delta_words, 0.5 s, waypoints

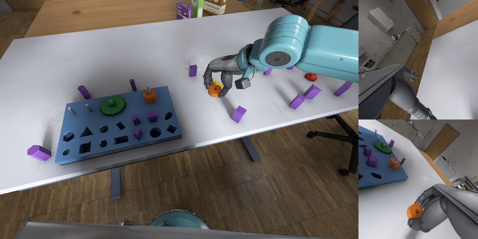R 115 350 347, 0 100 1, -60 -1 80, 33, tips 15 23 124, 21 71 125, 4 71 125. L -503 206 216, 0 100 0, 87 0 -49, 96, tips 15 12 123, 21 -106 124, 4 -106 125. Camera 427, 0 83 55, 100 0 0

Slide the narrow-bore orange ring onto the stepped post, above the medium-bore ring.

R left 114 up 38 tipaway 0 close 15t501512498i500492498m501496499 L right 0
